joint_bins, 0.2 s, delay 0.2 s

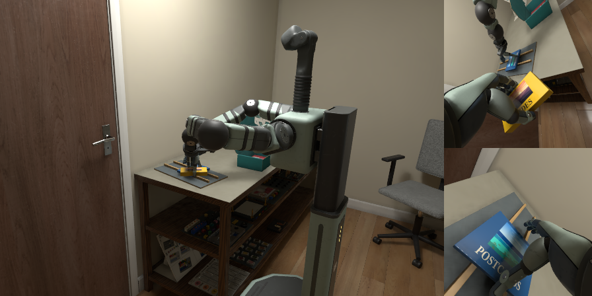R joints 100 -4 48 62 48 8 -10, 637 -30 824, 0 0 -100, 99 -14 0, 81, tips 13 -30 90, 18 108 91, 3 109 92, -11 110 89. L joints 155 77 29 130 47 -11 -86, 397 254 946, -1 0 -100, -64 77 1, 51, tips 12 -7 105, 18 -70 105, 4 -71 105, -11 -71 102. Torso joints 702. Base. Camera -354 1189 1413, 53 -80 -29, -83 -56 2

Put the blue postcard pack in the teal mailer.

126 127 127 126 127 129 128 255 128 128 128 128 128 128 128 128 128 128 128 128 128 128 128 128 128 128 128 113 128 128 128 128 128 128 128 128 128 128 128 128 128 128 128 128
